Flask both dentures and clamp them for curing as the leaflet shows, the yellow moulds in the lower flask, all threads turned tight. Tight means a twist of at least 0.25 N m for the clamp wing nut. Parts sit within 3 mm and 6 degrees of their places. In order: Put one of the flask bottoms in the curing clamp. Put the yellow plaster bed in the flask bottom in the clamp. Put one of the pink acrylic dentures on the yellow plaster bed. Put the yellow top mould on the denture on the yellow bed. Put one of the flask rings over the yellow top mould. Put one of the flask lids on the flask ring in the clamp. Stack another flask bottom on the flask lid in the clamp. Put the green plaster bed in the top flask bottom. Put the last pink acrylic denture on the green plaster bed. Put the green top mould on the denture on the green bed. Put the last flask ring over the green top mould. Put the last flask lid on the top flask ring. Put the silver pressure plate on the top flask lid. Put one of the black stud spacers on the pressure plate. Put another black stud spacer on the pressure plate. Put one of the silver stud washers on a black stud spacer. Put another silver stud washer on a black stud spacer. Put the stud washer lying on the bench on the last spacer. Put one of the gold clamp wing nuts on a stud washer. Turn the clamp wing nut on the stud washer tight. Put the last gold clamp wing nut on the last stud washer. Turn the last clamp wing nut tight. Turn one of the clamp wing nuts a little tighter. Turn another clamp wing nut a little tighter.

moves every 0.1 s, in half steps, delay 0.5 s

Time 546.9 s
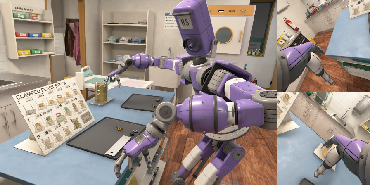C516 R456592601499600498401499515091t515494624i524599625m506601625r490540566e550547627 L503607392500600500593500538096t515509624i524398625m506398625r490460566e598545381

R519518394501506498500t500508500i500496500e439516464
R519518396500504500500t500502500i500499500m500498500e437514457
R519518394500504500500t500506500i500496500m500497500e434520449
R520518398500506500500t500498500i501500500m500499500e433524440
R519518394500506500500i500501500e430524430
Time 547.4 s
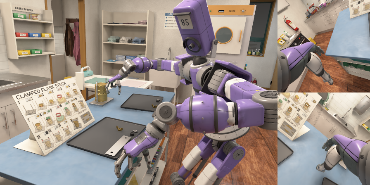C516 R461597573499600499402499520061t515509624i523584625m506585625r490540566e538551621 L503607392500600500593500538096t515509624i524398625m506398625r490460566e598545381

R518516398500504500500i500502500m500501500
R519516394501504498500
R521518396501506498500
R520518398500506500500e453522405
R519518396500504500500e459518401
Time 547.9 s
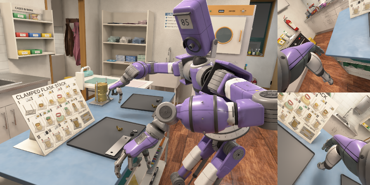C516 R467602544498600499403499525052t515514624i524581625m506581625r490540566e520557606 L503607392500600500593500538096t515509624i524398625m506398625r490460566e598545381

R519518396500504500500e468518395
R521520395500506500500e475516392
R521518396500506500500e477492393
R520518398500504500500e481470394
R519516396500504500500e489462391
